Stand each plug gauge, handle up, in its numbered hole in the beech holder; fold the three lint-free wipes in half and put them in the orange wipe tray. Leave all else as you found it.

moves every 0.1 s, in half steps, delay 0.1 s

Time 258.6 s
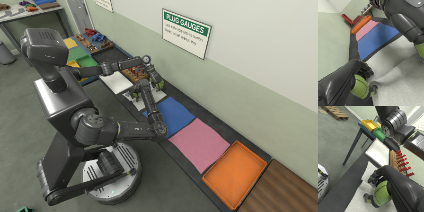C549 R454694437498600503435497576030t515523624i521564624m504571625r487567621l472569609e495667351 L491696462501600499436501577031t515474623i521428625m504428625r487428622l472425609e405656472

R498504501t500500501i500505501r500503500l500503500 Lt500495500i500504500m500502500
L496504501t501488498i500508499m500503499
R498506499m500499500 L498506501t501486496i500510498m500504499
Rt500502500i500499500m500501500r500496500l500495500 L498506501t501488496i500510498m500504499r500502500l500502500
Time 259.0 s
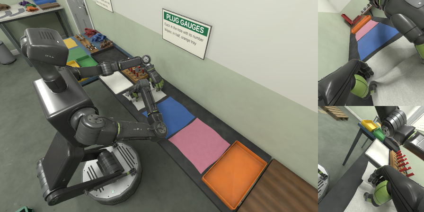C549 R454693437498600503435496576033t515522624i521569625m504571625r487570621l472572609e495668351 L490696462500600500436501577023t516467623i521428625m504430624r487433622l472430609e405656472

Rt500507499i500496499m500499500 Lt501493498i499510498m500504500l500502500
R498504499t500502500i500499500m500500501l500495500 Lt500498500i499507499r500502500l500502500
Rt500509499i500497500m500498500 Lt500502502r500502500l500502500
Rt501515497i500495499m500497499r500499500 L495506503t499505502i500503500r500503500l500503500
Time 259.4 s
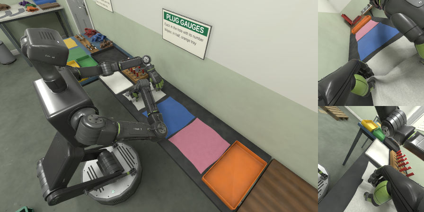C549 R454693437498600503435496576031t515523624i521567625m504571625r487566621l472567610e495668351 L491696462500600499436501577009t516458620i521434624m504434624r487435622l472433609e405656472

Rt500503500i500499500m500499500r500499500l501499500 Lt499506502i500502500
Rt500506499i500498500m500498500r500497500l501498500
R498504501t500498501i500502501m500501501r500499500l501500500 Lt500505502m500500501r500499500l500499500
Rt500505499i500498500m500499500r500498500l500499500 Lt500507502i500501501m500499501r500497500l500497500
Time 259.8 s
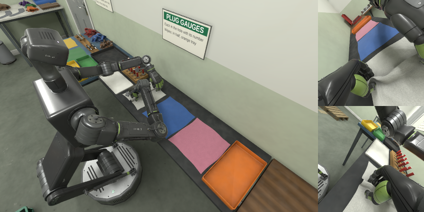C549 R454694437498600503435496576022t516529624i521565625m504568625r487564621l473566610e495668351 L491696462501600499436501577015t515464622i521433625m504434624r487437622l472435609e405656472

Rt500512497i500494498m500497499l500498500 Lt500508502i500500501r500496500l500496500
R498506499t501516496i500492498m500495499 Lt500504501i500499500r500502500l501502500
Rr500499500 Lt500495499i500502499m500502500
Rt501511497i500496499m500497499r500498500l500498500 L495506503t501489497i500506498m500504499
